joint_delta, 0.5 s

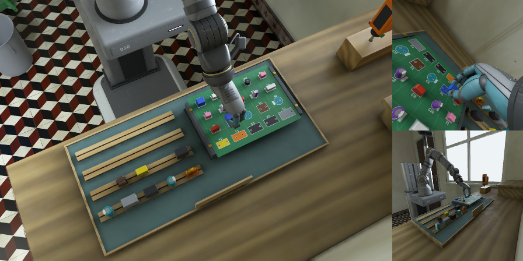R joints -50 21 -41 115 20 13 -3, 516 101 80, 0 0 -100, 100 1 0, 10, tips 13 27 105, 20 50 105, 5 50 106. Torso joints 538. Base. Camera 778 -122 796, -34 17 -92, 44 90 1

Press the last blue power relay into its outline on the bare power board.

R512517523498508483504490t501514495i499494498m500492497 B500500500
